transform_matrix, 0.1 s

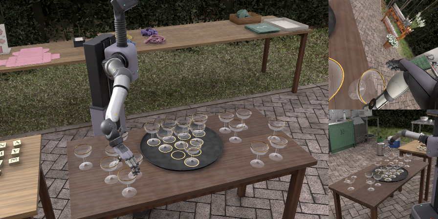R 418 -642 149, 0 1 -100, 94 -34 0, 81, tips 12 -21 97, 18 100 98, 3 101 99, -10 101 96. Base. Camera 1033 -1608 1055, -36 80 -48, 92 40 -3
matrix: 0.335 0.942 -0.003 0.418 0.942 -0.335 0.006 -0.642 0.004 -0.004 -1.000 0.149; gripper: 0.081; thumb: 0.012 -0.021 0.097; index: 0.018 0.100 0.098; middle: 0.003 0.101 0.099; ring: -0.010 0.101 0.096
base: 0.000 0.000 0.000

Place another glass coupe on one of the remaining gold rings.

matrix: 0.336 0.942 -0.003 0.417 0.942 -0.336 0.006 -0.643 0.005 -0.005 -1.000 0.127; thumb: 0.012 -0.021 0.098; index: 0.018 0.100 0.097; ring: -0.010 0.100 0.096
